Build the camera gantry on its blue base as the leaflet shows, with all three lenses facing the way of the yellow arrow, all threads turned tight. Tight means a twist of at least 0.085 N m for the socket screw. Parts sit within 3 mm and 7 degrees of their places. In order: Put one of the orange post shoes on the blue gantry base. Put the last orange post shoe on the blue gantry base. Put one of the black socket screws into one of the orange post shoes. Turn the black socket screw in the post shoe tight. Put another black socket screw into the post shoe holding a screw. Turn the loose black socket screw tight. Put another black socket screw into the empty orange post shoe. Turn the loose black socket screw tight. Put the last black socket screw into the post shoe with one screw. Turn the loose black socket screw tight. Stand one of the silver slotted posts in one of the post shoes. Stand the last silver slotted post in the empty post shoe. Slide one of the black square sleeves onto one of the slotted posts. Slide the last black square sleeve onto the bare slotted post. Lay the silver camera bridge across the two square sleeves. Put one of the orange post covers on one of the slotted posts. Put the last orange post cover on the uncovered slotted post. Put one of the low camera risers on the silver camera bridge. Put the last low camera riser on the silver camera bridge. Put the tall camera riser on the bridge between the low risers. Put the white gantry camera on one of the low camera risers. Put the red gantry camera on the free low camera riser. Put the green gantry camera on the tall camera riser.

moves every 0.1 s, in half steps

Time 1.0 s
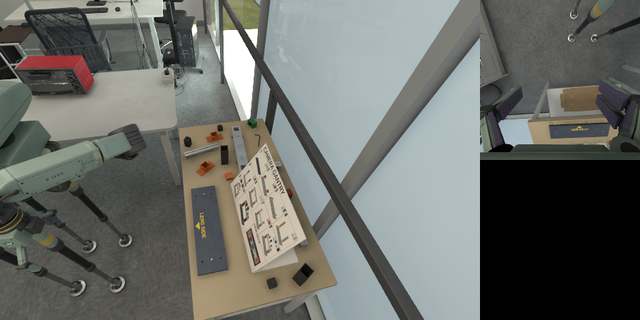C549 R369667309500600500485500599120e413634383

hold
R512496472490496502500
R532488427473490507500
R551480396462484509500
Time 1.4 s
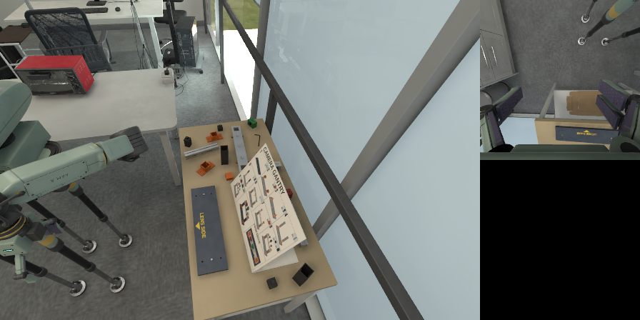C549 R374665298497599487480512597120e414636382

R562472383457482508500
R571466382453482506500
R579460383452482504500
R586456389452484504500
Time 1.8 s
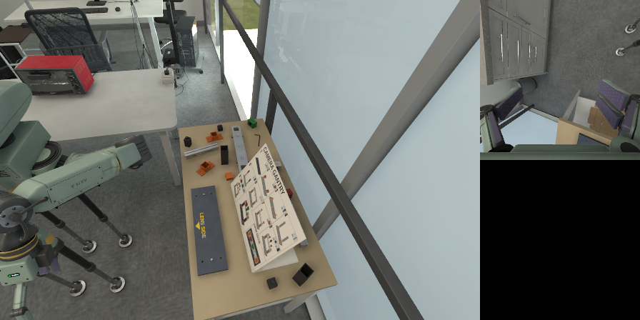C549 R391657273496589455466542584120e417642379

R592452391452484504500
R595452399452484502500
R602448402450484501500
R608444407451484500500
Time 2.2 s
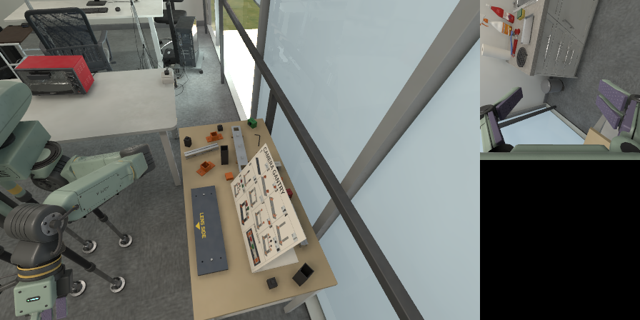C549 R412647252501569427457566562120e419649375

R610444416453484499500
R614442418449484497500
R615442424447484498500
R617442430446484496500
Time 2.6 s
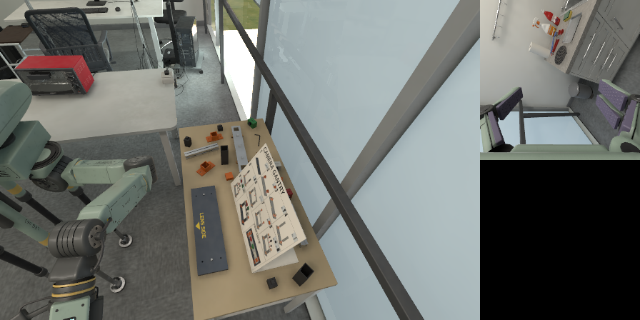C549 R437634235511539409453583530120e421657369

R616444439446482496500e504554461
R619446443443482496500
R620448448441482495500
R614456457437480498500
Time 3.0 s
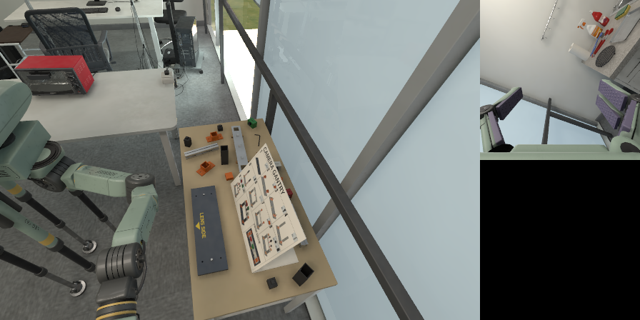C549 R463623223524499403455588488120e421667358

R609460468431476499500
R601472481429474503500
R593486496429472506500
R573502507436472510500
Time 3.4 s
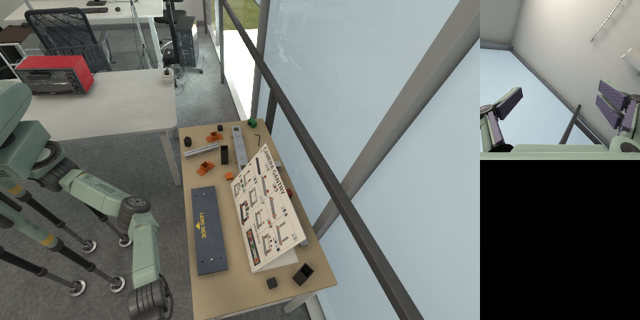C549 R483617221541454421460569439120e415681342

R556522514449472514500
R545530519457474515500e434552417
R541534527457472518500e439530430
R539540541451466524500
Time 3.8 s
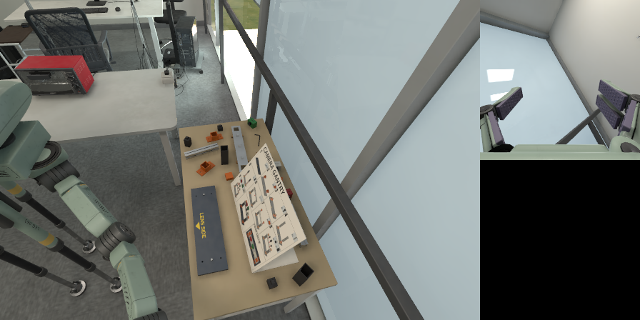C549 R492622227560438449468540414120e402694323

R528556551447462529500
R519568562448456537500
R506568571453454540500
R492570579457452543500
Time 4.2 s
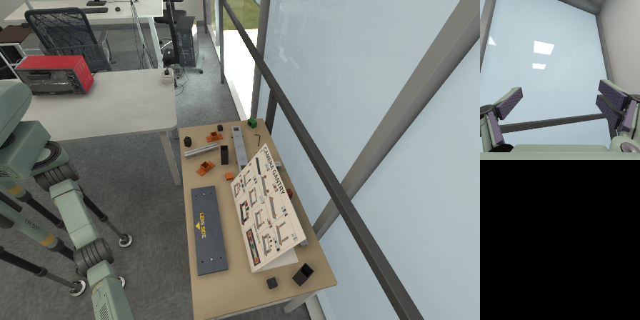C549 R495636241584446494493500400120e388697310

R478566587461452542500
R465562593464452542500
R453558601465452544500e443494467
R442552606467454543500e444494469
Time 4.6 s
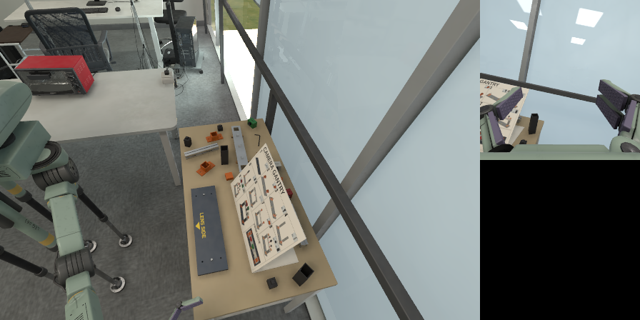C549 R486649261591476534529478407120e376698303

R432548609471454542500e450494474
R425544613473456541500e455496478
R422538611471458539500e457492481
R418534609471460539500e462490485
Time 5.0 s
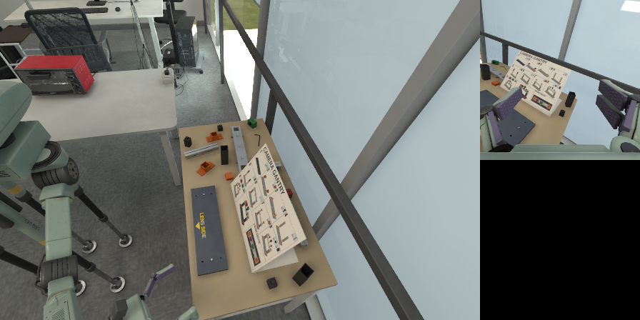C549 R470658284578511561562474426120e366699298

R409532610470462538500e461488483
R405530608468466537500
R404528604462468536500
R405528598458470534500
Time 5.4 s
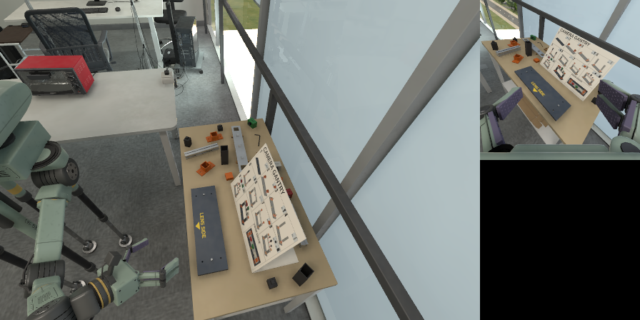C549 R449664306556546569583477449120e357698295

R403526595452474533500e448448478
R404524587447478529500e416412471
R409522576445480526500e405384476
R425520557449484521500e429394489
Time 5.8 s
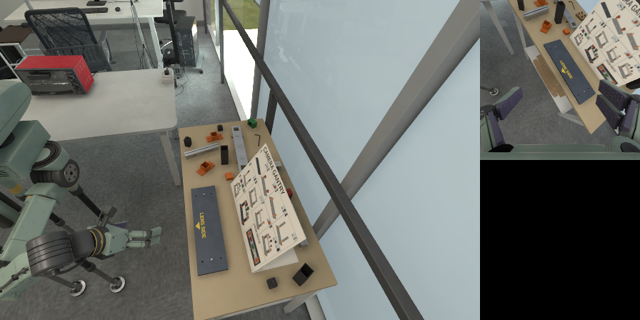C549 R429669323535579550593478470120e341682289

R447514539459490514500e454420498
R474508518480494507500e478458500
hold
hold
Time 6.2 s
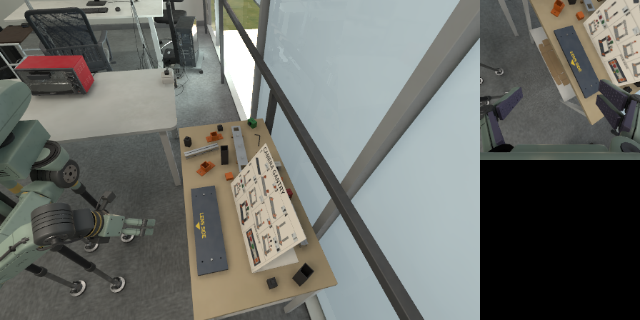C549 R424670327530586540595478476120e335671289

hold
B501501500
B506505500
B515512500
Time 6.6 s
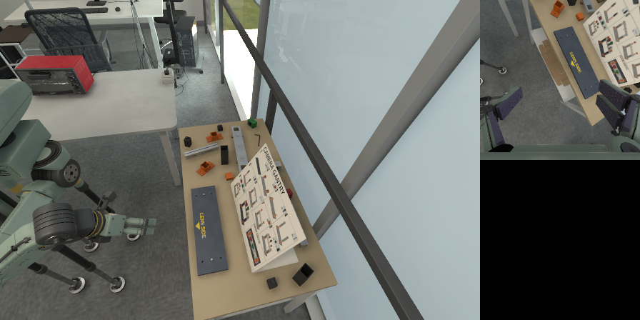C549 R425670328530586541595478476120e336672290

B524520500
R502502503498500501500 B531526500
B537531500
B541534501
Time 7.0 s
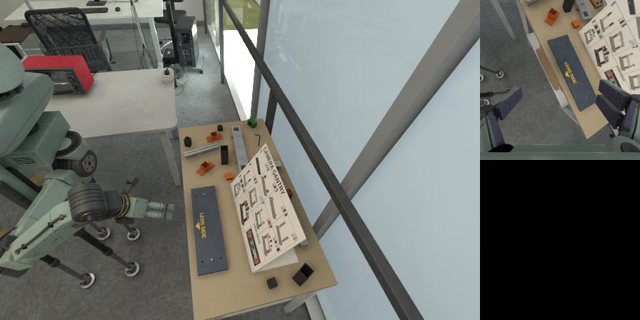C549 R438670342530586540595478477120e347671302

B546538501
B548540500
B547539500
B545538500
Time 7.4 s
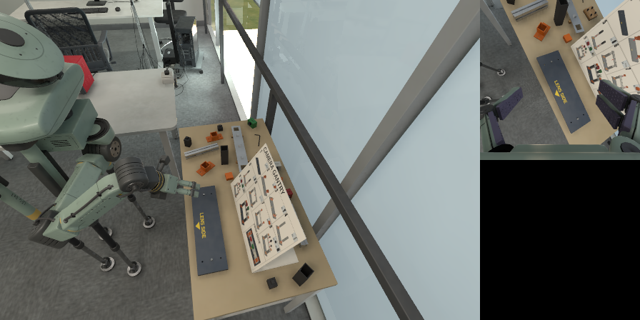C549 R456670363530587540595478477120e365671322

B543535500
B538531500
B533527500
B525521500
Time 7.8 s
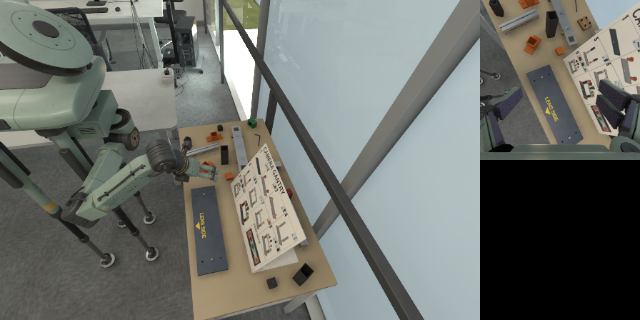C549 R470670378530587540595478477120e379671339

B517514500
B508507500
hold
hold
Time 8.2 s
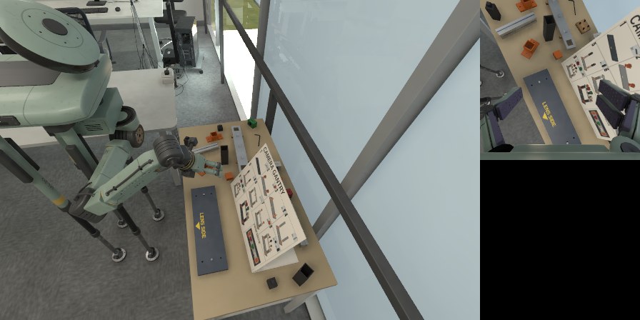C549 R473670381530587540595478477120e383671343

R496510525494492499460 B500500500
R493528553486482498460
R490550573477472499460
R487564580473464500460
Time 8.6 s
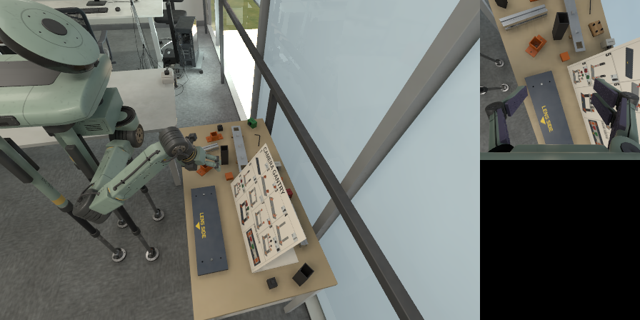C549 R471678393525591533597475495104e386673343

R487568580473458500460e536502502
R490568576474454501461e541496503
R488568577472452502500
R488566577472452505500
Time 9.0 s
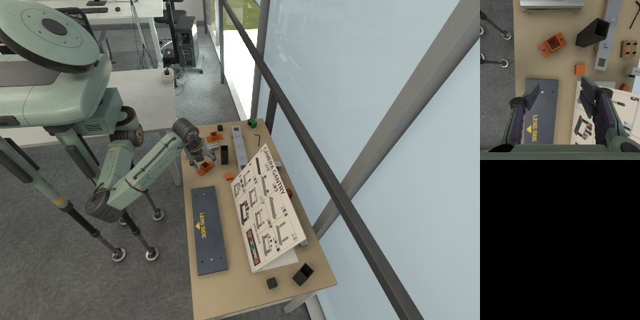C549 R468693410515597520592479533068e395672344

R488566577475452506500e561458514
R488568577476452507500e563452517
R487570575480454509500e582472526
R490570576482458510500
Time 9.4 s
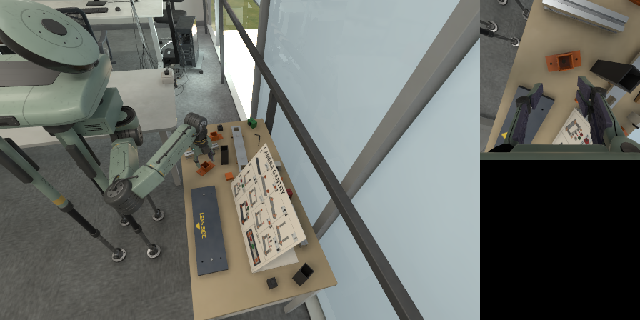C549 R465709427504600506575493566061e411665349

R490560563487468506500
R491548550492478506500
R494526526495490503500
R499508508498496501500
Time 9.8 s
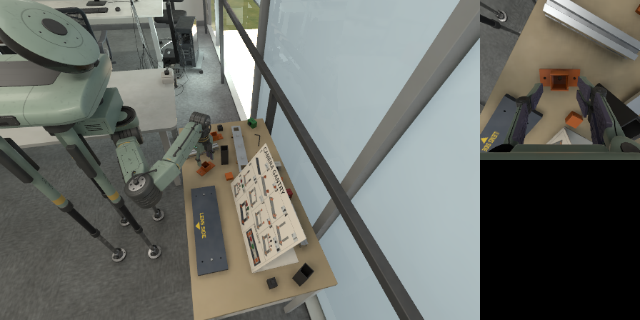C549 R463717436500600499565501576061e425665355

R500500500
hold
hold
hold
R500502500
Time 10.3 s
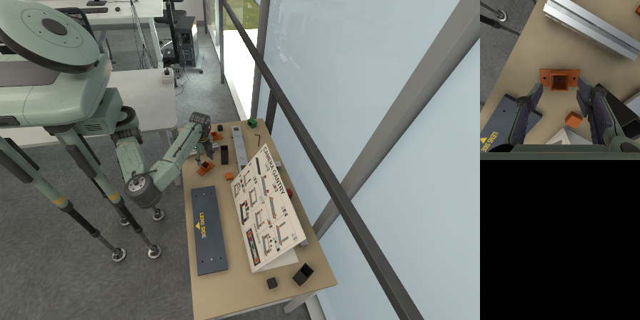C549 R463717436500600500565500576061e425666355

R502504499
hold
hold
R499518498
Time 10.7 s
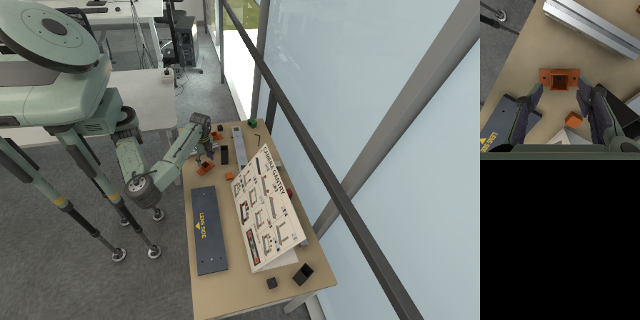C549 R464718435500600500565500576061e425666354

R499534498
R499540498
R500534500
R500528500502500499500
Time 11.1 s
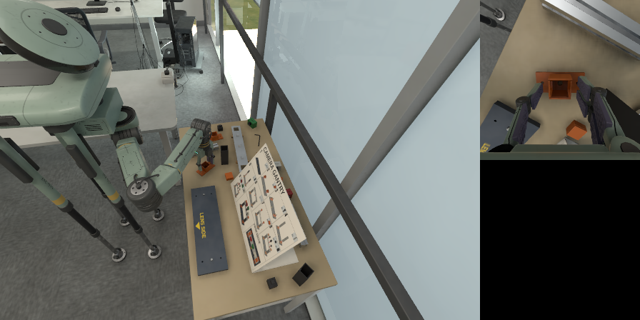C549 R464726435500600500565500576061e425670354

R500522500502500499470
hold
R500504500
hold
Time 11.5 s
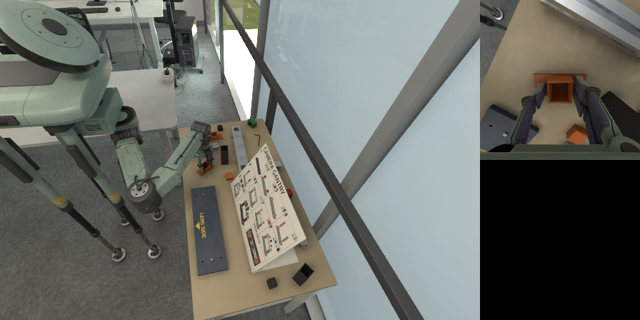C549 R463729435500600500565500576045e424672354

hold
hold
hold
hold
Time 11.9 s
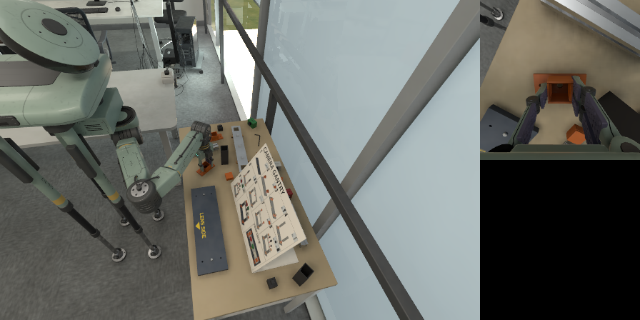C549 R463729435500600500565500576039e424672354

R500496500
R499476496500504500490e497480500
R500458486500508500500
R502460450500522500500
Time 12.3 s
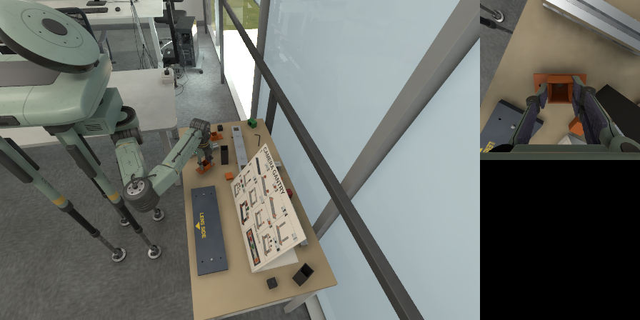C549 R464723432501600500568499573038e423669353

R504474414500538500500
R503486400501546502500
R503496396498550501500e410498473
R503500396498550501500e417494480
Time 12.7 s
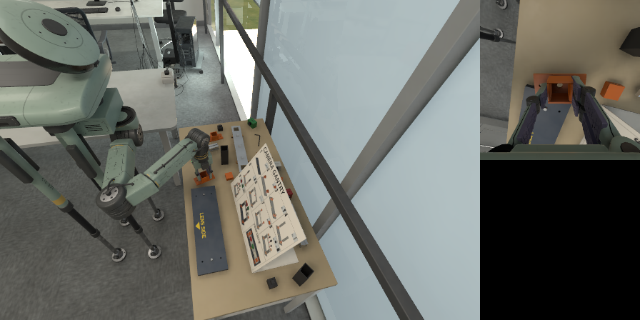C549 R465720410500600501590500544038e404669346

R503500400498546501500e426500486
R504504412498536501500e444504490
R503510432499526498500e458504495
R502506464499514498500
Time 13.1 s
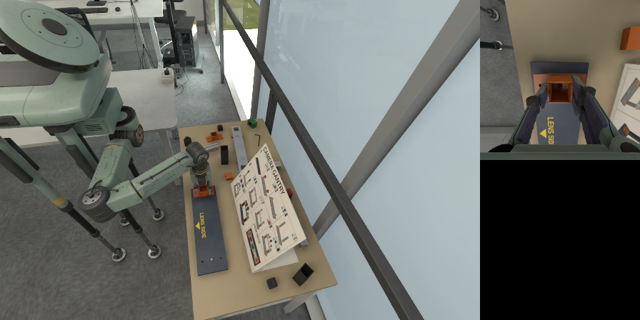C549 R465722393500600501598500521038e391670344

hold
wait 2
R500500500
hold
R500502500
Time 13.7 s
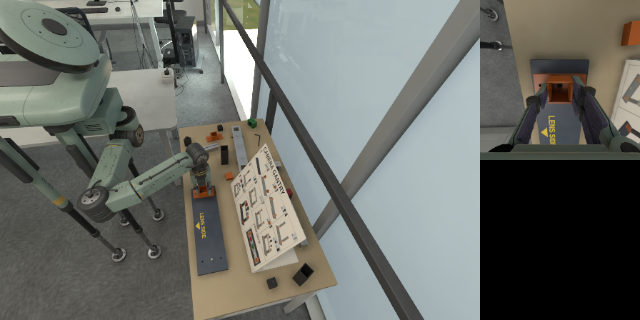C549 R466722393500600500598500521038e390670344

R498506501
R497508500
R499508498
R500508500
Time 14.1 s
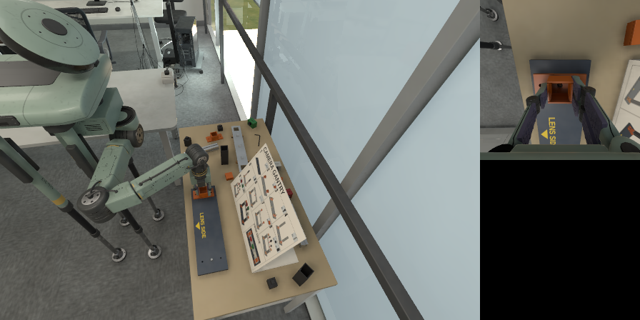C549 R465723393500600500598500521038e390671343

R501508502
R500508500
R500508500
R500506500
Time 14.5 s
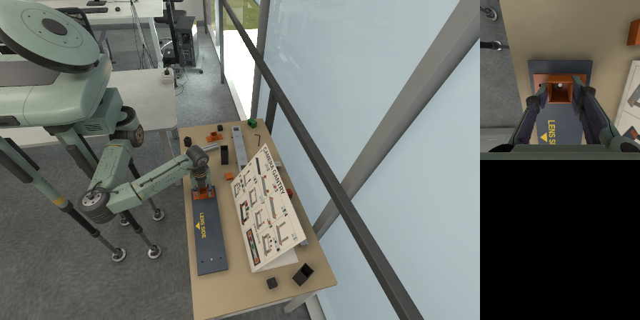C549 R465725393500600500598500521038e390672343

R500506500
R500508500
R500498500
hold
R500498500
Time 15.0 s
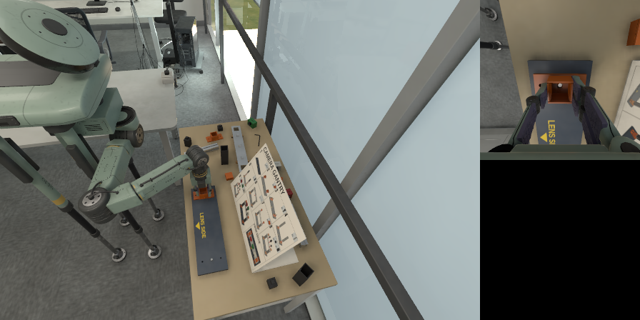C549 R465725393500600500598500521038e390672343

hold
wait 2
R500498500498500501513
hold
R500498500
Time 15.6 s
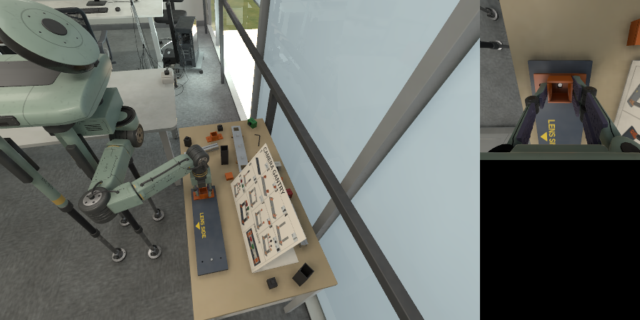C549 R465725393500600500598500521044e390671343

hold
hold
hold
R500488500
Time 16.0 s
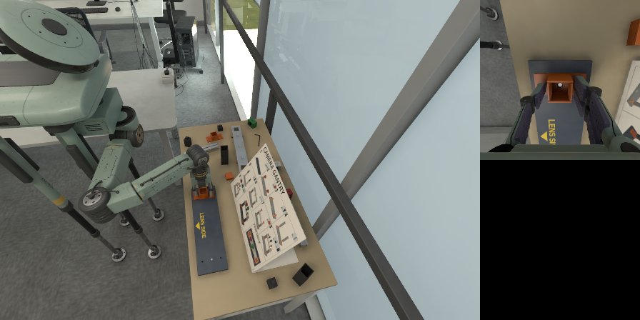C549 R465724393500600500598500521052e390671343

R500464500
R501444519500490500500
R505440555500474500500
R506450586500462500510e565468513
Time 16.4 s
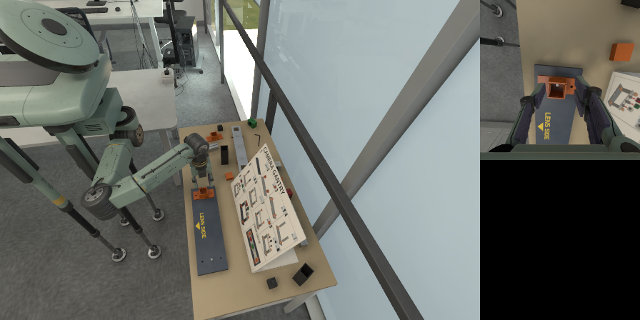C549 R466713401500600500594500533052e394667344

R507468607500452500500e584472519
R508486612501448502500e592486523
R508496612501446502500e599492530
R506500613501442502500e600494538
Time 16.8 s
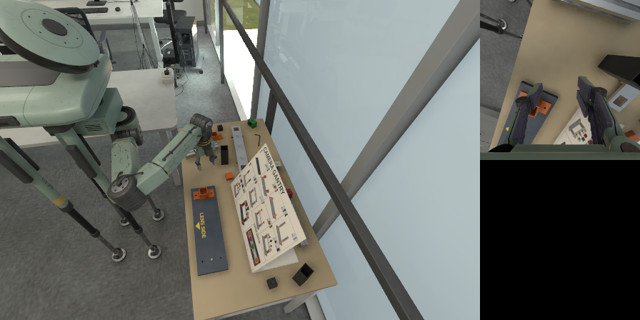C549 R467709425500600499574501567062e415662350

R505500609502442499500
R507500607502440499500
R507500605502442499500
R507502607501442502500
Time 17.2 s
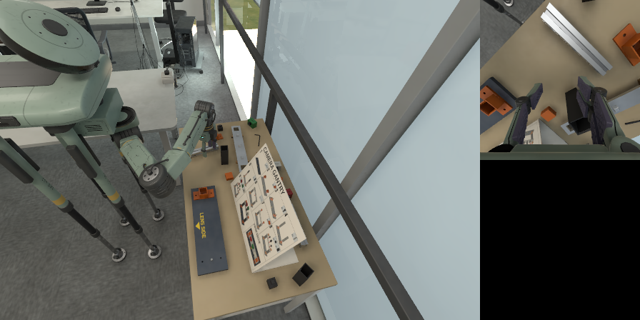C549 R468709449500600500537500593062e436662362

R508502609501440502500e591496578
R507504607502442499500e581496585
R505504609502444499500e576500588
R506506610502448499500e569504596
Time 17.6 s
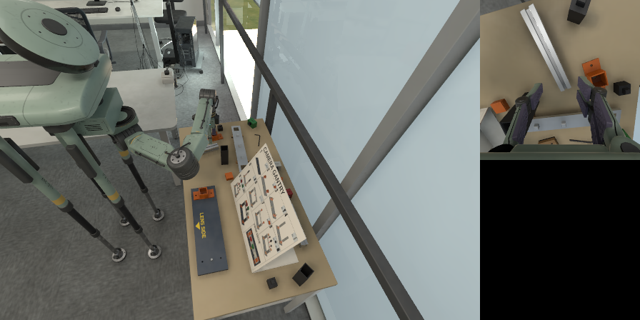C549 R469710473499600499494501600062e454661382

R508512616502448499500e565506603
R506522603502456499500e550512589
R504536575502468499500
R503536547502478499500
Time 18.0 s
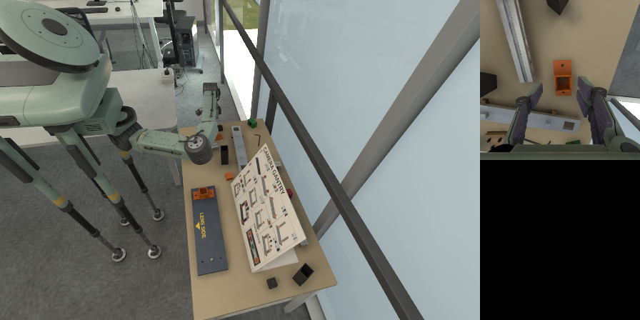C549 R470716493500600499465501594062e466663402

R504520519
hold
hold
hold
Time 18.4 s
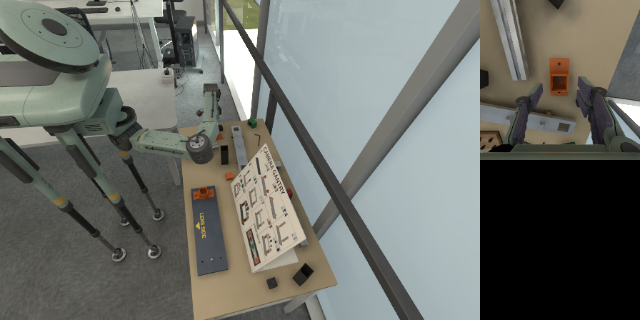C549 R470717494500600500463500593062e467665404

hold
R502518499
R503534498500498500500
R502538499
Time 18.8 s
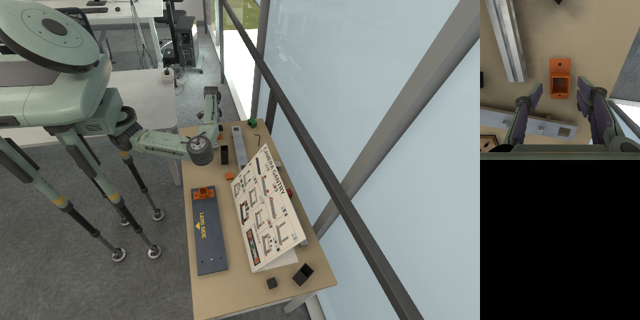C549 R470722494500600500462500593062e467667404

R500534500
R500528500
R502522499500500500469
R500514500e500502497
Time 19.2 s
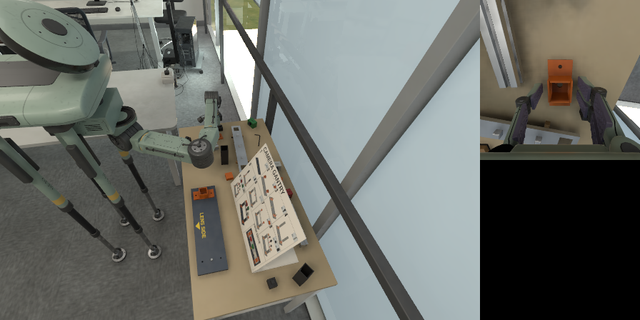C549 R470728493500600500462500593059e467671404

Re500498500
hold
hold
hold
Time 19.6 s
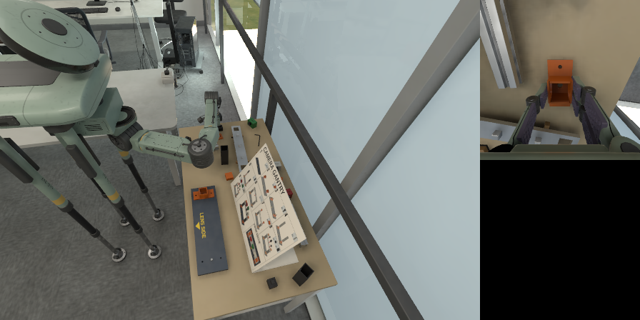C549 R470728494500600500462500593039e467670404

hold
hold
R500496500
R499474498
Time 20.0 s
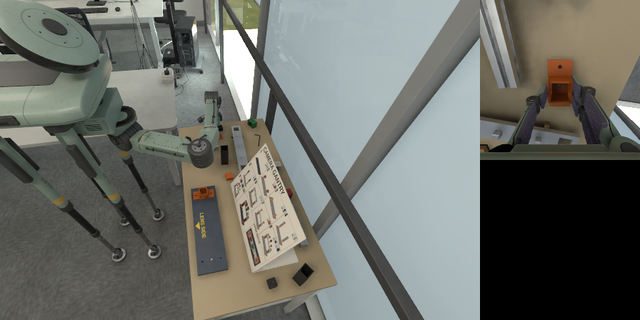C549 R470727494500600500462500593038e467670404

R498450490500500500490
R485434457500502500500e480464461
R473432423e464464428
R466444399500502500500e449482406
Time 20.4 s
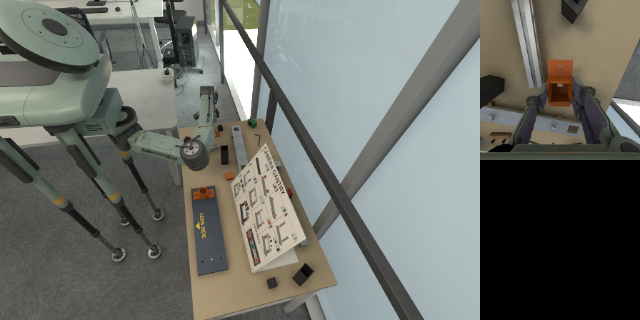C549 R467713482501600500463500593038e463664395

R467462386500504503500e435496394
R470478380500504503500e422502391
R473484375e402480391
R477490377498502501500e390482399
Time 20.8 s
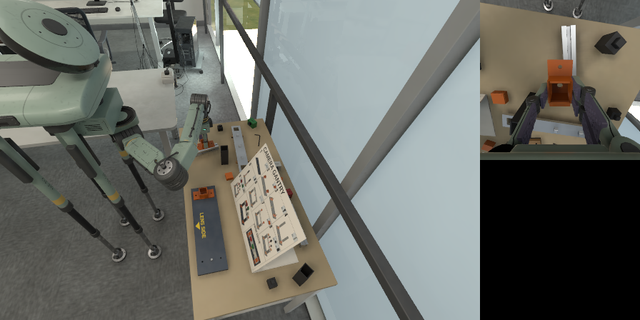C549 R461708455501600501465499594038e445662371

R480494377498504501500e384498408
R484496377498504501500e372490419
R489496373498504501500e369496431
R491496369498504501500e368502444
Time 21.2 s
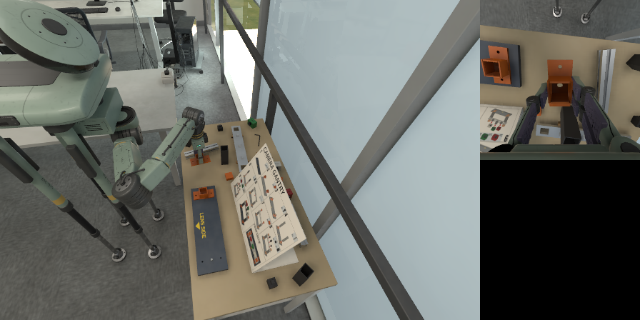C549 R458708428500600501468499595038e418662352

R496498376498504501500e373490462
R500498375498504501500e384494474
R503498376498504501500e395486486
R507500373497504500500e408488494
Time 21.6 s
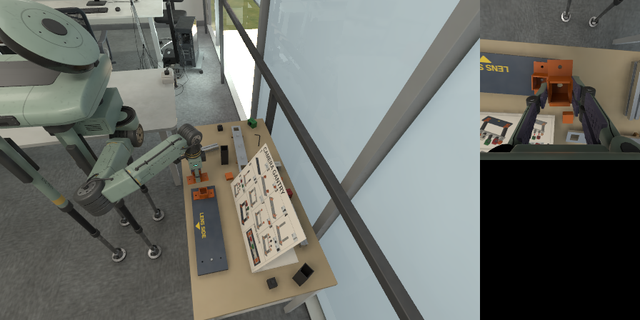C549 R459707401499600501471499596038e392661345

R510498375499504498500e429504496
R515498375499504498500e449516497
R520500376497504500500e466506500
R523502376497504500500e476478504
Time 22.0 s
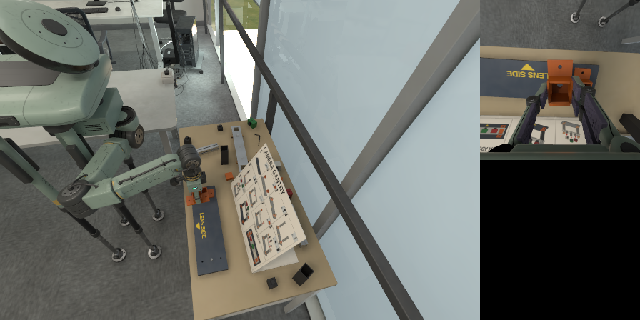C549 R463707374500600501474499597038e379662344

R526502377497504500500e486476505
R530502376497504500500e507494500
R534506378e522508497
R542510378497502500500e535508498
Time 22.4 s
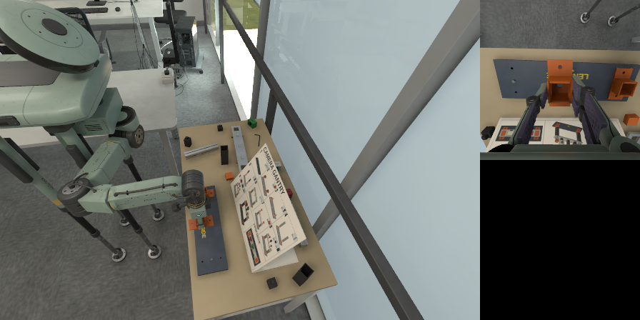C549 R470708347499600501476499597038e380660344

R544516381497504500500e545512498
R546528385e555518498
R546542395497502500500e558522499
R536552429496502498500e543524499
